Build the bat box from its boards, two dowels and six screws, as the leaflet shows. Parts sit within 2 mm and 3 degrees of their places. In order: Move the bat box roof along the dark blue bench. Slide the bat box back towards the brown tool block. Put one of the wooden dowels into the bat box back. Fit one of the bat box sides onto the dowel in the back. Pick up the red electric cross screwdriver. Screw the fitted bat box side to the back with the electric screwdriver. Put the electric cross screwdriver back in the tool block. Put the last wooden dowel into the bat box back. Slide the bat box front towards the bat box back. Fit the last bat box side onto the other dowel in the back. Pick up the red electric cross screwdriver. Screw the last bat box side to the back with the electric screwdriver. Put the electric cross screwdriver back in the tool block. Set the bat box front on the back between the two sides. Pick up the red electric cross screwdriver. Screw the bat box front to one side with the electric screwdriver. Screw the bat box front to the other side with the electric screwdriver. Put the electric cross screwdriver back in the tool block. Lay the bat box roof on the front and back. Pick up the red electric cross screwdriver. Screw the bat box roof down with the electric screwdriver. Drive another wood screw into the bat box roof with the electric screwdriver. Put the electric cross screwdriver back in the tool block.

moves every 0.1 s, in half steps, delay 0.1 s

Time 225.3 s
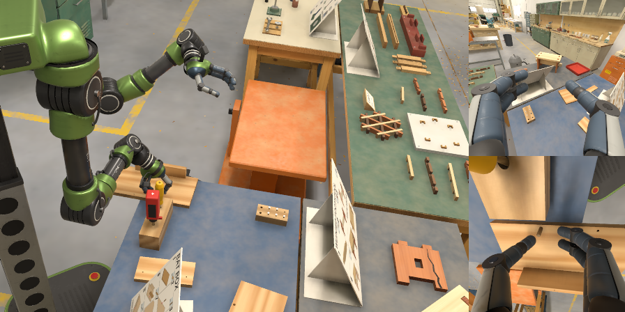C539 R455812574511599509401511500034t500474645i512525647m488525647e415746485 L509695576575521437435503424058t500538645i512463646m488463646e409729602

R488502495501476498500
R493506496
R496512499500494500500
R498520499
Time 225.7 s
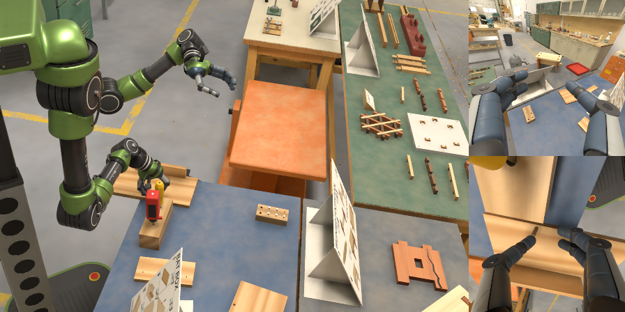C539 R453813574511599511402512487034t500474645i512525647m488525647e414746482 L510695576575521437435503424058t500538645i512463646m488463646e409729602

R500524500
R500524500
R498526499
R497526500t500500501
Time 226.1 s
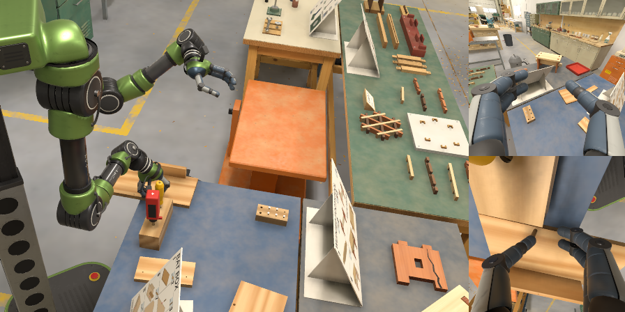C539 R454815574511599511402512487033t500474645i512525647m488525647e414746482 L509695576575521437435503424058t500538645i512463646m488463646e409728602

R497526500
R498524499
Rt500499502
hold
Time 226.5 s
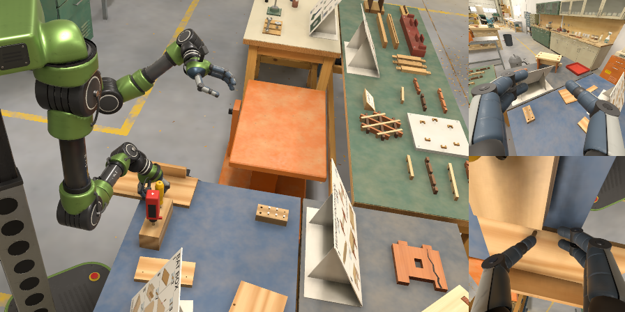C539 R454817574512599511402514487032t500475644i512525647m488525647e414746482 L509695576575521437435503424058t500538645i512463646m488463646e409728602

R496522499t500498503
hold
hold
Rt500497503
R497520497t500487502i500509500m500509500
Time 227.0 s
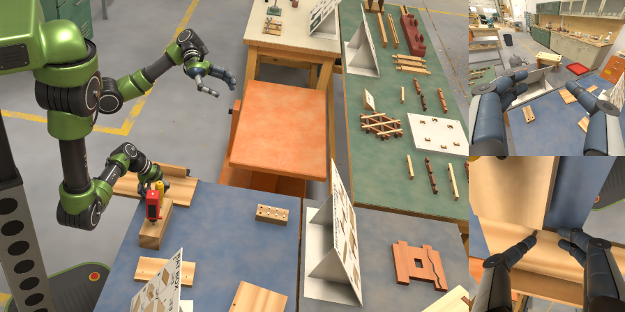C539 R454816574513598511402514487033t500475645i512525647m488525647e415746483 L509695576575521437435503424058t500538645i512463646m488463646e409728602

R497516497t500476501i500517500m500517500
R498508499t500464500i500524500m500524500
R498492499t500458496i500527500m500526500
R495466506502498504500t500473497i500527500m500529500
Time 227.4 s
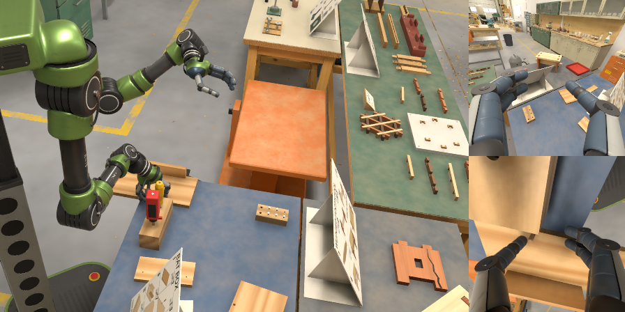C539 R454818574511599511402512487080t500447646i512544647m488543647e414746483 L510695577575521437435503424058t500538645i512463646m488463646e409729602

R486456514503494505500t500482498i500527498m500528498
R481454531508488509500t500485495i500526493m500527493
R479456553513482516500t500481489i500526487m500526487
R491458569517480520500t500476484i500528483m500527483
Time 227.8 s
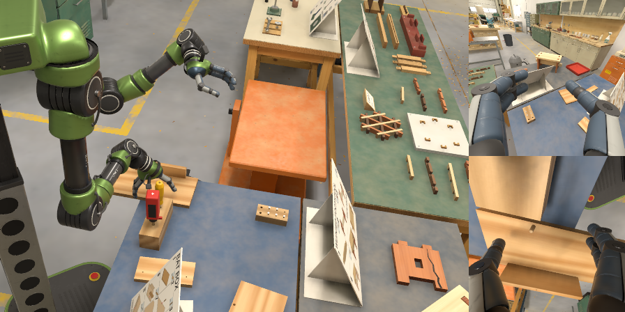C539 R452812577507599513402509483126t500419641i512578644m488579643e414746483 L509695576575521437435503424058t500538645i512463646m488463646e409729602

R516458574519484521500m500520487
R547460559517490520500
R581462534513500516500
R607468504508510512500
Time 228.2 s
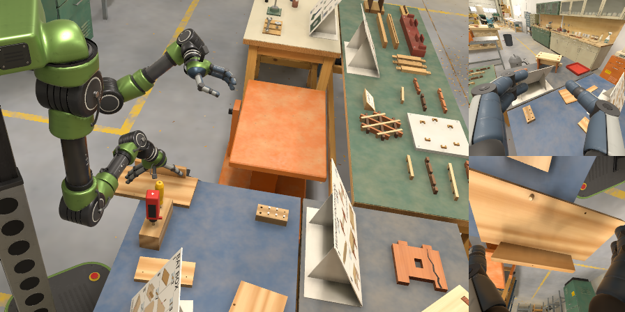C539 R455805588494597522403500476126t500399628i512600630m488601629e415747489 L510695576575521437435503424058t500538645i512463646m488463646e409728602

R623474476502518507500
R627482453498522506500
R625488436495524503500
R620492423490524502500
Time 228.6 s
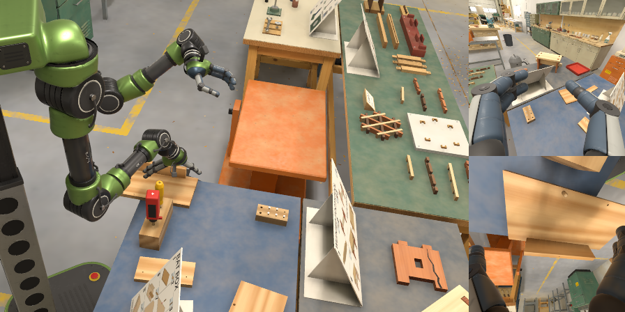C539 R474801585491597525401494484126t500399628i512600630m488602629e417747494 L509695576575521437435503424058t500538645i512463646m488463646e409729602

R614494415490524502500
R609496406489524501500
R601500399487526502500
R596502393487526502500
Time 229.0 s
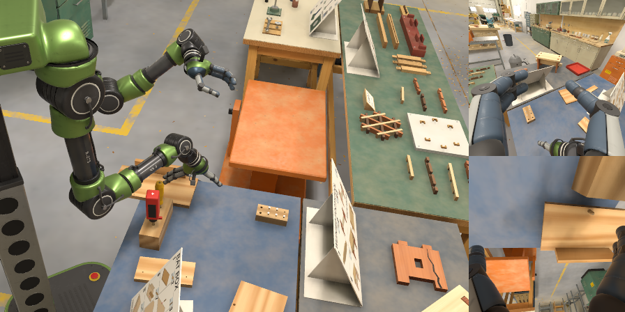C539 R493801571492597521400492498126t500399628i512600630m488602629e420747497 L510695576575521437435503424058t500538645i512463646m488463646e409729602

R590502388487526502500
R583504384487524502500
R578504380486524504500
R572506378488522505500
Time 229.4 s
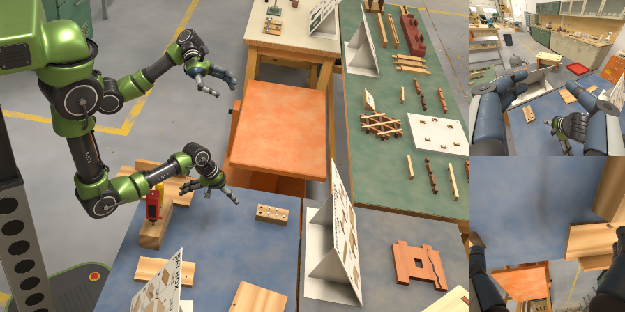C539 R508801553492598516401490512126t500399628i512600630m488602629e424746498 L510695576575521437435503424058t500538645i512463646m488463646e409729602

R568506374488522505500
R563508373489520504500
R560510370489520504500
R556512369489518504500
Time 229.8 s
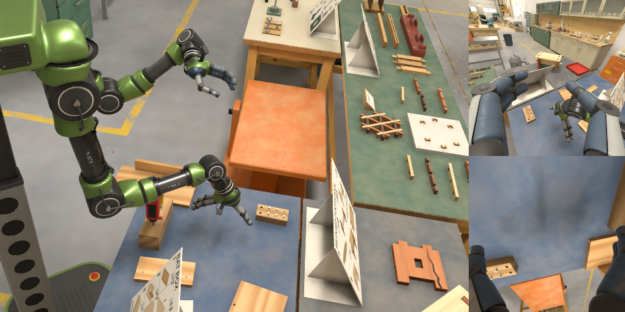C539 R520803533491599511404488525126t500399628i512600630m488602629e429746497 L510695576575521437435503424058t500538645i512463646m488463646e409729602

R554514368489516504500
R556516369490512502500
R557522370490508499500
R560524373493504496500
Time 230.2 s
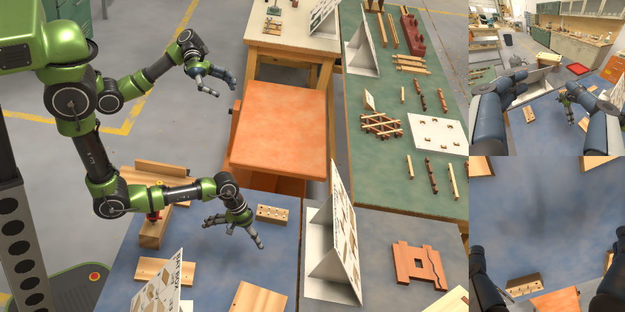C539 R529805512489599507407487534126t500399628i512600630m488602629e435745496 L510695576575521437435503424058t500538645i512463646m488463646e409729602

R565528377492500494500
R571528382493498489500
R574528385493496486500
R570526389494494485500
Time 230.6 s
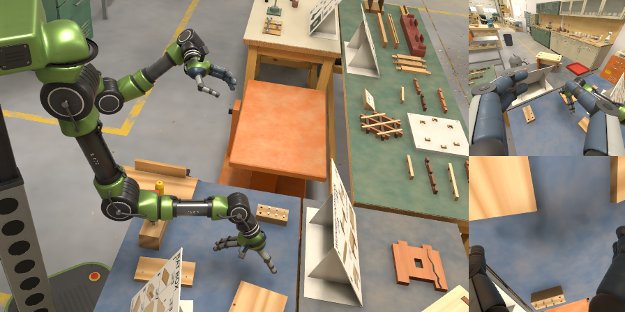C539 R541810492492600503407491534126t500399628i512600630m488602629e444743493 L510695576575521437435503424058t500538645i512463646m488463646e409729602

R561522397494494485500
R547516414
R530510436496498492500
R515504460497500495500
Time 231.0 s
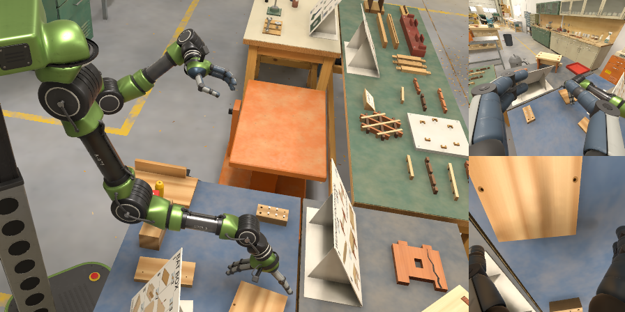C539 R551814476498600501405498532126t500399628i512600630m488602629e451740489 L510695576575521437435503424058t500538645i512463646m488463646e409729602

R506500481
hold
hold
hold
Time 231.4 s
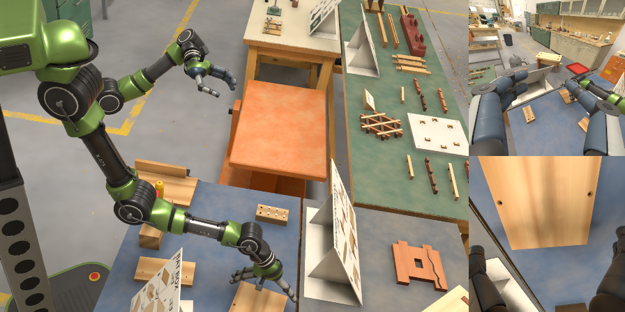C539 R553815472500600500405500532126t500399628i512600630m488602629e452740488 L510695576575521437435503424058t500538645i512463646m488463646e409729602

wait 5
R496496502
hold
hold
hold
R499504502
R499512502
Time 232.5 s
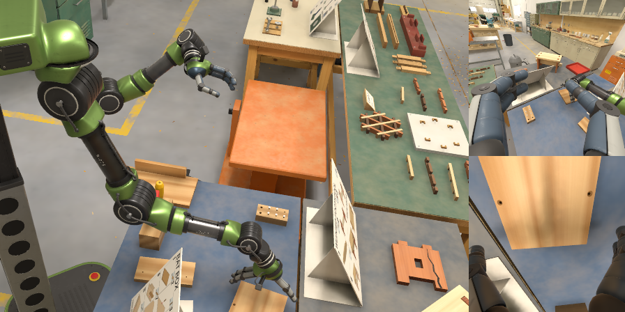C539 R552814472500600500405500532126t500399628i512600630m488602629e451740488 L510695576575521437435503424058t500538645i512463646m488463646e409729602

R496522502
R496530502
R496536502
R497534500
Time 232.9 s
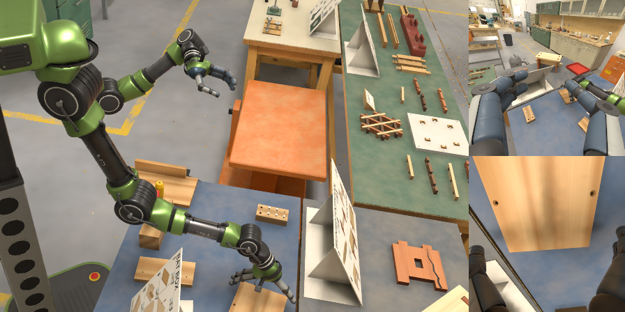C539 R552819472500600500405500532126t500399628i512600630m488602629e453739488 L510695576575521437435503424058t500538645i512463646m488463646e409729602

R497532500
R497528500
R497522500
R497514500
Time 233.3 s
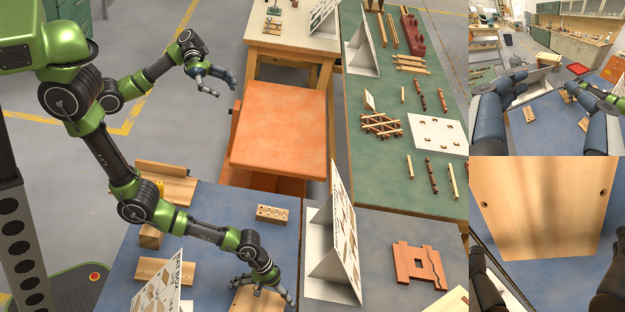C539 R552824472500600500405500532126t500399628i512600630m488602629e455738488 L510695576575521437435503424058t500538645i512463646m488463646e409729602

hold
R497500500500502500500
hold
hold
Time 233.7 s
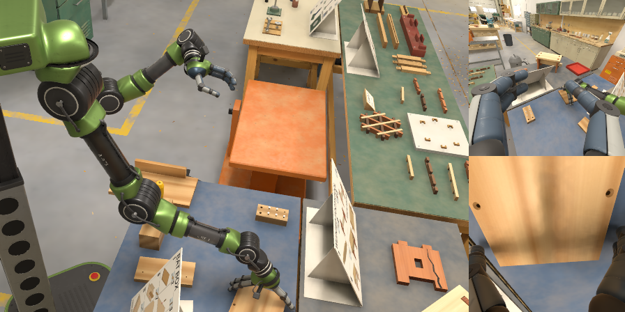C539 R552826472500600500405500532126t500399628i512600630m488602629e455738488 L510695576575521437435503424058t500538645i512463646m488463646e409729602

hold
Rt500505503i500495503m500495503
Rt500513509i500487508m500487508
Rt500513509i500487508m500487508
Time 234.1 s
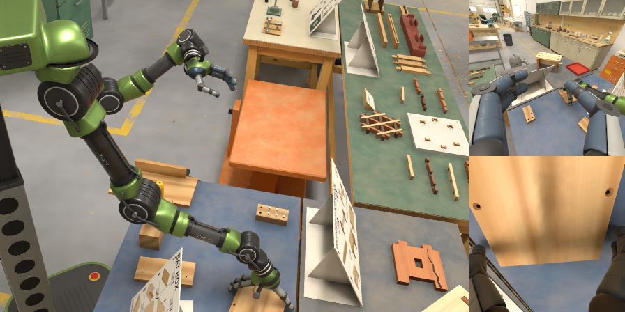C539 R552826472500600500406500533126t500404632i512595633m488596633e455738488 L510695576575521437435503424058t500538645i512463646m488463646e409729602

Rt500512508i500488508m500488508
Rt500501500i500494504m500494504
Rt500501500i500499500m500499500
Rt500507504i500495502m500496502
Rt500515508i500491504m500492504
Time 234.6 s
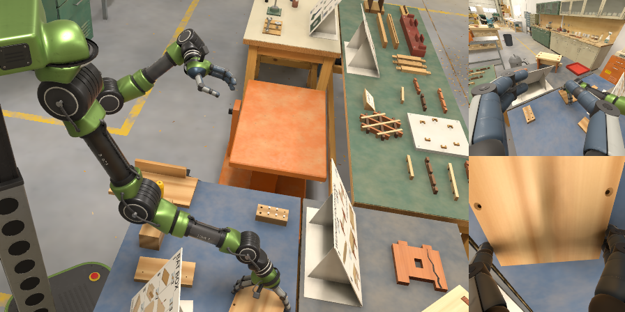C539 R552825472500600500406500533126t500411636i512587638m488588638e455738488 L510695576575521437435503424058t500538645i512463646m488463646e409729602

Rt500519509i500487506m500488506
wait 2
R496502507
R496502515500504500500
R494502532500508500500
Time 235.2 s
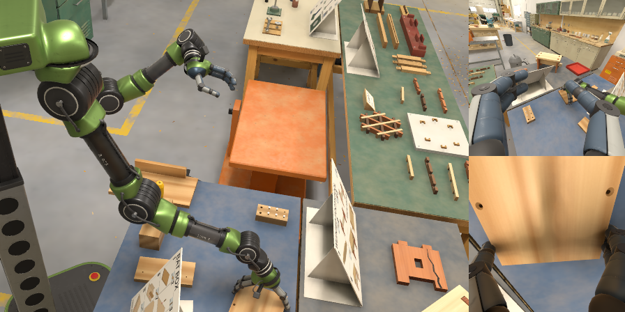C539 R552825473501600500406501533126t500412637i512587638m488588638e455738488 L510695576575521437435503424058t500538645i512463646m488463646e409729602

R493502549502512501500
R491502566502518501500
R489502578502520501500
R490502583499522502500
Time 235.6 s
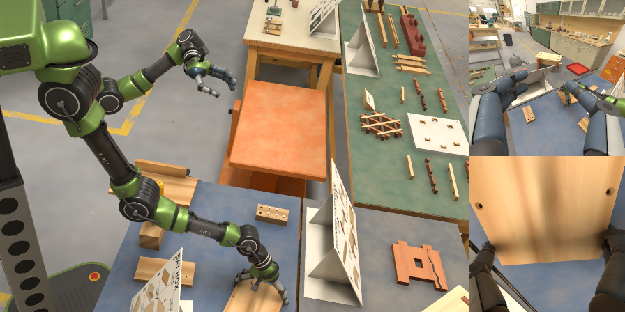C539 R552825481501600500409500541126t500412637i512587638m488588638e454739491 L510695576575521437435503424058t500538645i512463646m488463646e409729602

R487502586499524502500
R487502586499524502500
R487502586502524501500
R486502585502524501500
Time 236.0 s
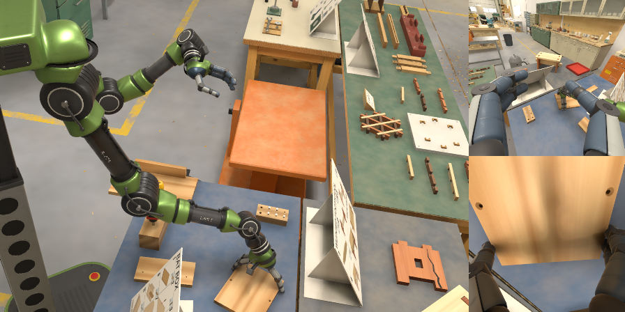C539 R550825495500600500415500552126t500412637i512587638m488588638e454739496 L510695576575521437435503424058t500538645i512463646m488463646e409729602

R484502586502524501500
R480502585500524500500
R479502587500524500500
R476502584500524500500
